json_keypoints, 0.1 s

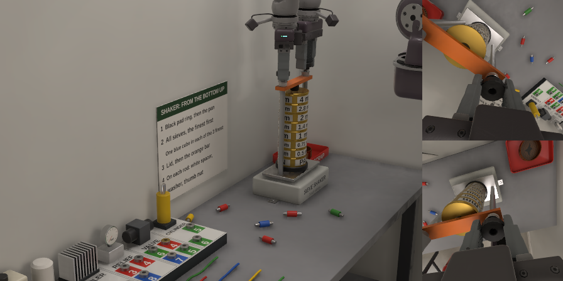R 456 -56 357, 1 0 -100, -9 -100 0, 34. L 456 80 355, 0 0 -100, -45 89 0, 34. Base. Camera -358 1722 776, 51 -80 -32, -85 -53 -1
{"right": {"points": [454.3, -56.6, 477.1, 458.2, -29.5, 357.2, 453.0, -83.4, 357.1]}, "left": {"points": [455.7, 79.4, 475.4, 443.6, 103.6, 355.4, 467.8, 55.4, 355.4]}, "base": [0.0, 0.0, 0.000]}

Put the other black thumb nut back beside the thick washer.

{"right": {"points": [454.1, -57.6, 475.4, 465.8, -38.4, 355.4, 442.3, -76.2, 355.3]}, "left": {"points": [455.7, 79.3, 473.6, 456.6, 101.7, 353.6, 456.8, 57.5, 353.5]}, "base": [-0.1, 0.1, 0.000]}
